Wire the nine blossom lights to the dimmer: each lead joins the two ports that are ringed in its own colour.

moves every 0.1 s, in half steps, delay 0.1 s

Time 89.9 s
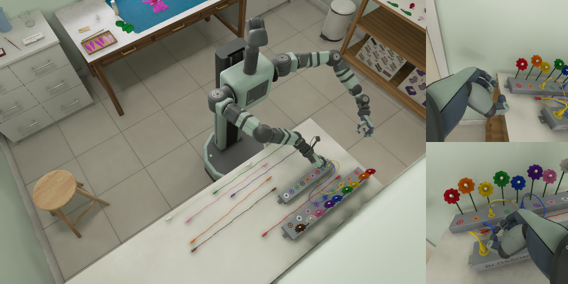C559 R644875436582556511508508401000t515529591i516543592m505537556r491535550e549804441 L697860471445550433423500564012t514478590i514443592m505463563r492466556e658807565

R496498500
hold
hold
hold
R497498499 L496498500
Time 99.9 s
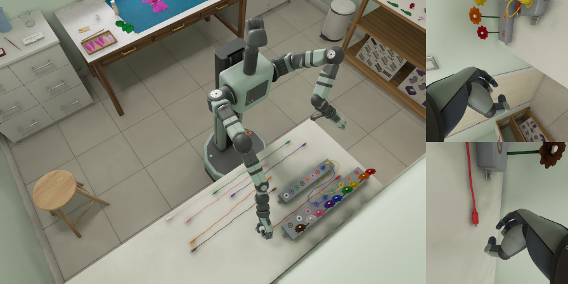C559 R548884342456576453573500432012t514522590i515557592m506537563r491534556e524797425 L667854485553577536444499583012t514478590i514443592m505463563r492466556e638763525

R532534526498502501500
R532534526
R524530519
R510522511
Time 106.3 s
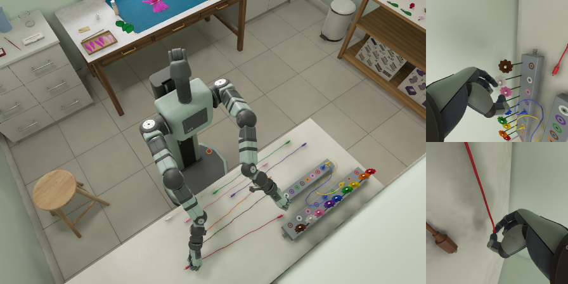C559 R459888307445577468550500413000t514530591i516545592m506537557r491535551e448797384 L573843370560577523464500593012t514478590i514443592m505463563r492466556e529780447

B497479500
B498488500
hold
hold
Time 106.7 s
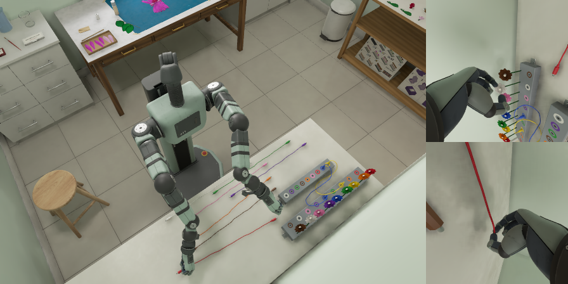C559 R452888303445577468550500413000t514530591i516545592m506537557r491535551e440797379 L566843367560577523464500593012t514478590i514443592m505463563r492466556e521780442

hold
hold
R494500501500502500500
hold
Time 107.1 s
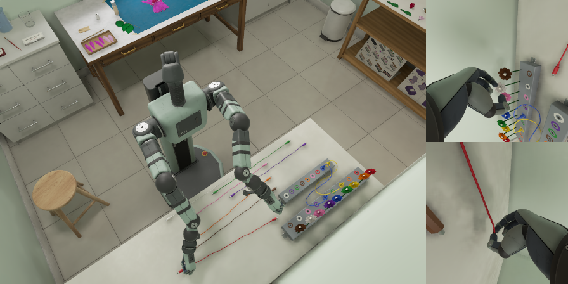C559 R453887304444577468550500413000t514530591i516545592m506537557r491535551e440797379 L566843367560577523464500593012t514478590i514443592m505463563r492466556e521780442

hold
hold
hold
hold
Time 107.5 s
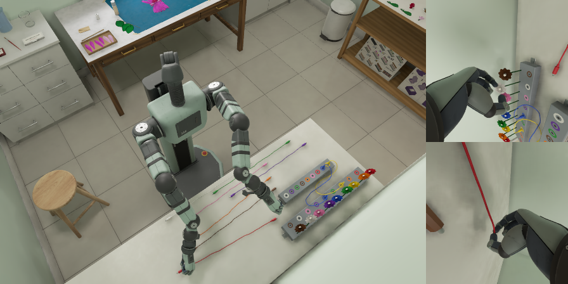C559 R453887304444577468549500413000t514530591i516545592m506537557r491535551e440798379 L566843367560577523464500593012t514478590i514443592m505463563r492466556e520780442

L500502504
L505520504500502500500
L511542503499504498500
L517564502501504497500
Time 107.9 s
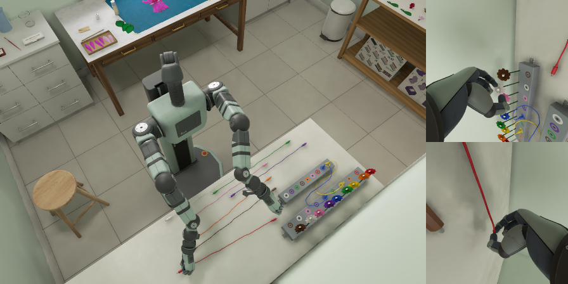C559 R453887304444577468549500413000t514530591i516545592m506537557r491535551e440798379 L567846367560577522465500594012t514478590i514443592m505463563r492466556e521781442

L522584502501506497500
L522592502500506496500
L522594502500506496500
L519590502501508497500
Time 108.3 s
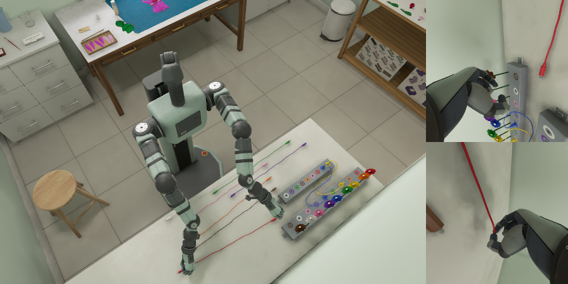C559 R453888304444577468550500413000t514530591i516545592m506537557r491535551e440798379 L572865367563575521469500595012t514478590i514443592m505463563r492466556e523791440

L517582502501506497500
L513562502499504498500
L506540503
L502518504
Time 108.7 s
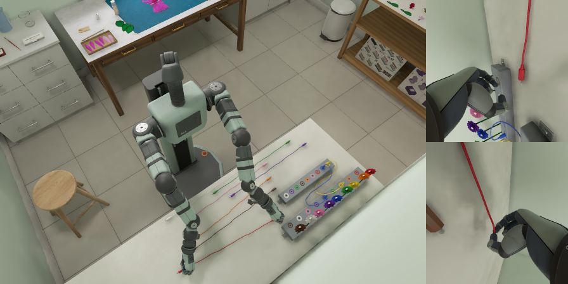C559 R453888304444577468549500413000t514530591i516545592m506537557r491535551e440798379 L575881366565574519472500596012t514478590i514443592m505463563r492466556e524806438

L498504505
hold
hold
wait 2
L485508497
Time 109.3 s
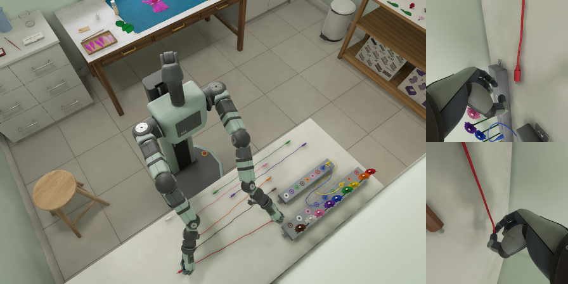C559 R453887304444577468549500413000t514530591i516545592m506537557r491535551e440798379 L575883366565574518472500596012t514478590i514443592m505463563r492466556e523808438

L470522491499500503500
L461530486
L460530484499500503500
L470528491
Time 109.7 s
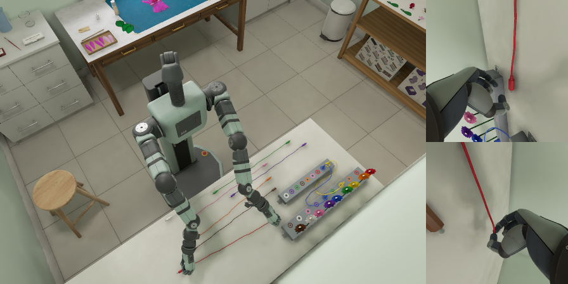C559 R453888304444577468549500413000t514530591i516545592m506537557r491535551e440798379 L570887363564575518472500596012t514478590i514443592m505463563r492466556e519815437

L487522500
L497516506
L499510507e485540510
Le489524506
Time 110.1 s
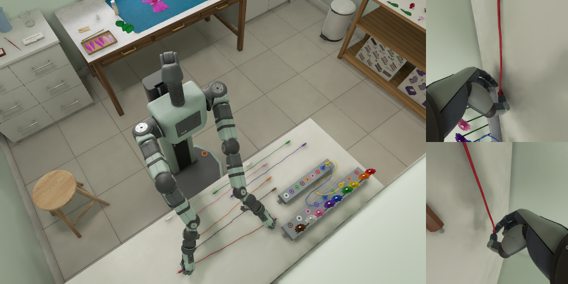C559 R453888304444577468549500413000t514530591i516545592m506537557r491535551e440798379 L566893361563575518472500596012t514478590i514443592m505463563r492466556e511827438

hold
L497500508i500501500
hold
Lt500499500
Lt500495500i500505500
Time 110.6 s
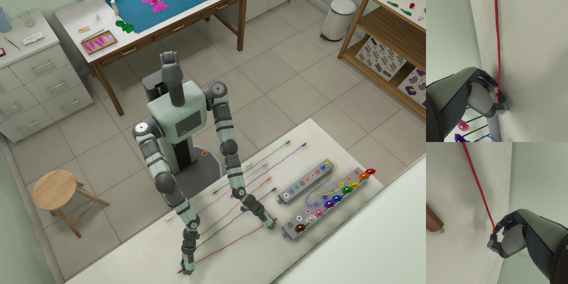C559 R453887304444577468549500413000t514530591i516545592m506537557r491535551e440798379 L566893361563575518472500596012t514478590i514443591m505463563r492466556e510830438

hold
hold
Li500505500
hold
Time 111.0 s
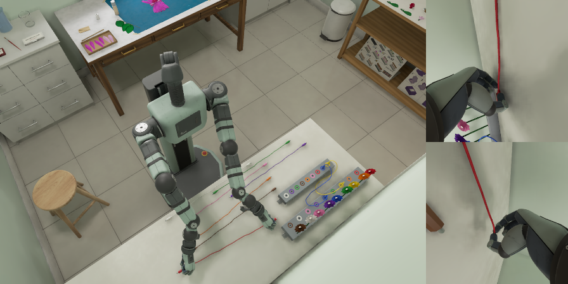C559 R453888304444577468549500413000t514530591i516545592m506537557r491535551e440798379 L566893361563575518472500596006t514473590i515447591m505463563r492466556e510830438

Lt500499500i500505500
Lt500498500i500504500
Lt500498500i500504500
Lt500497500i500504500
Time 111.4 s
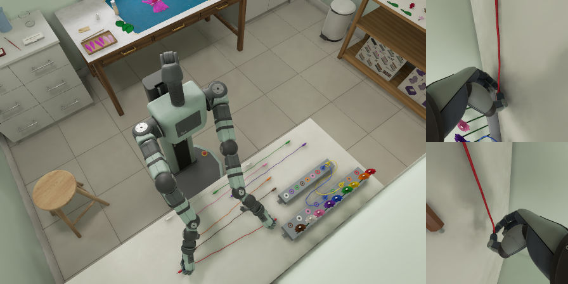C559 R453888304444577468549500413000t514530591i516545592m506537557r491535551e440798379 L566893361563575518472500596002t514472590i515452591m505463563r492466556e510830438

Lt500496500i500504500
Lt500496500i500504500
Lt500500499i500501500
Lt501497498i501504498m500500498r500500499
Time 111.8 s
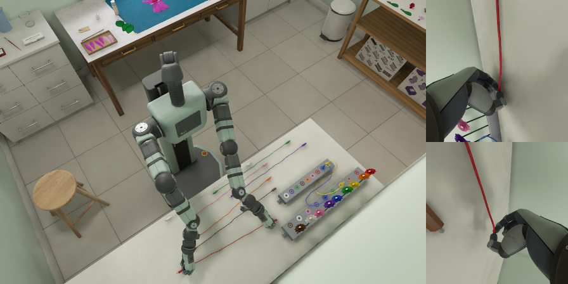C559 R453887304444577468549500413000t514530591i516545592m506537557r491535551e440798379 L566893361563575518472500596000t514470591i516454592m505463563r492466556e510830438

Lt501494497i501506497m500500497r500500497
Lt501493497i501507497
Lm500500497r500500498
Lr500500498
Lm500500497r500500498
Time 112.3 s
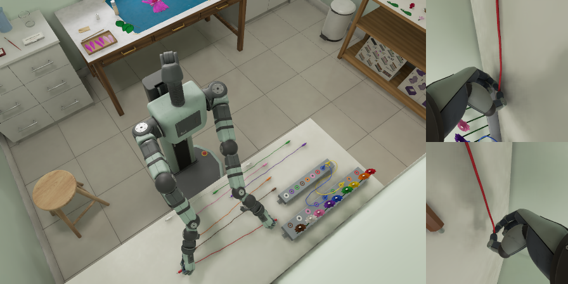C559 R453888304444577468549500413000t514530591i516545592m506537557r491535551e440798379 L566893361563575518472500596000t514470591i516455591m506463559r492466553e510830438

Lr500500498
hold
Lm500500497r500500498
L502500512
R502494504 L505496513499498503500
R503486505502500495500 L498480510497498504500m500499498r500499498e537450494
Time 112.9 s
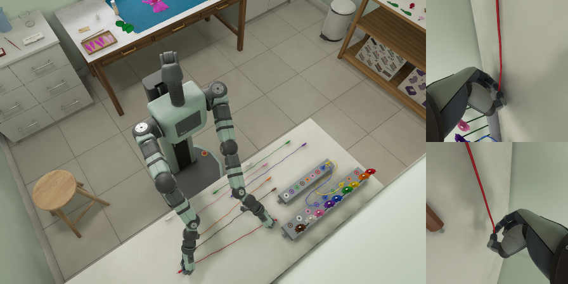C559 R453888304444577468549500413000t514530591i516545592m506537557r491535551e440798379 L566893361563575518472500596000t514470591i516455592m506463555r492466549e510830438

R508468507505502488500 L490450503490496507500t501494497i501506497
R513452511507502483500 L483418498483492511500t501495498i501504498
R522442525509502475500 L486412507477488516500t501496498m500500501r500499500
R527440535512504471500 L494428523475484522500i501503498m500501502r500500501
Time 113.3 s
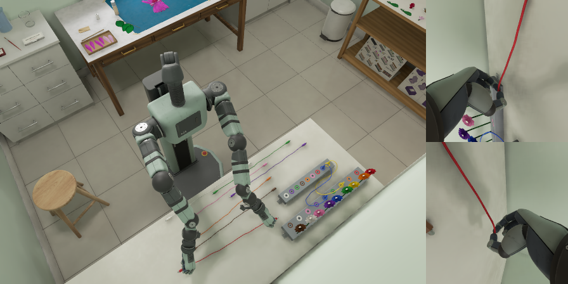C559 R455882305450582471549499413000t514530591i516545592m506537557r491535551e436791379 L564884360558580515468505595000t514470591i516455592m506462553r492465548e521812437

R534448548512504471500 L508442537474484523500
R539458558512502471500 L517458550475484522500m500500502r500500502
R543464561512502471500 L521464557475484522500
R542464564512504471500 L521466559475484522500
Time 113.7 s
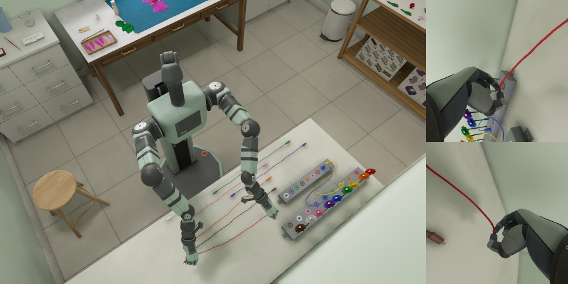C559 R463871315469593480546496411000t514530591i516545592m506537557r491535551e428777380 L565871367544590504456518588000t514470591i516455592m506463555r492465549e537795446

R539466563511504469500 L521468559475486522500
R539466563511504469500 L521468559474486523500
R541466562512504471500 L521466557474484523500
R542466564514502470500e470488502 L521466559475484522500
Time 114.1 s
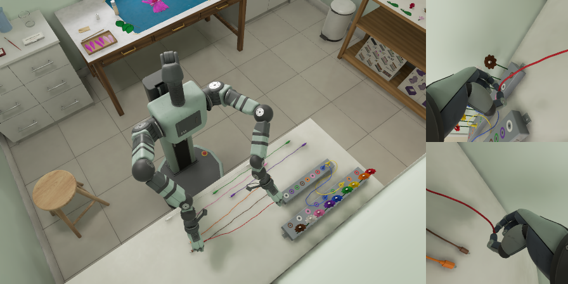C559 R473864329491599489542494410000t514530591i516545592m506537557r491535551e421770382 L569864379528595489443526578000t514470591i516455592m506463556r492465550e551787462

R541468562514502470500e469494500 L521468559475484522500
R540470560512504471500 L521470557475484522500
R538476559512504471500 L520476552475484522500
R536482556511502469500 L520482551474486520500
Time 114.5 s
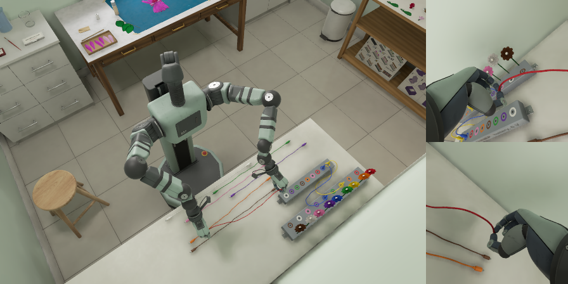C559 R483857342513599499539494408000t514530591i516545592m506537557r491535551e414767383 L574857391514595473429529564000t514470591i516455592m506463556r492465550e561785480

R534490552511502469500 L517490550474486520500
R530496550512504471500 L516494548475484522500
R530496550512504471500 L517496545474484523500
R532496549513502468500 L517496545473484521500
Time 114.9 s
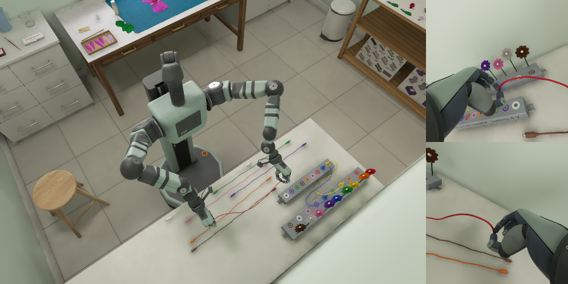C559 R491854354535593507535494406000t514530591i516545592m506537557r491535551e410768382 L578854401503590456418527550000t514470591i516455592m506463556r492465550e567788498

R533498550513502468500 L515498546474484520500
R530498550512504471500 L515496546475484522500
R530498550512502471500 L515496546475486522500
R531498551511502469500 L515496546474486520500
